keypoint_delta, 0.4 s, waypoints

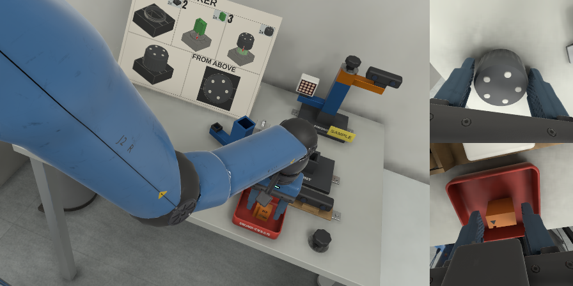R 229 685 485, 0 100 0, 94 0 -33, 52. L -242 712 757, 0 100 0, 56 0 -83, 68. Base. Camera 1529, 12 71 69, 99 -17 0

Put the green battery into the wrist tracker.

R479466507500501500499501499 L500500500 B500500500
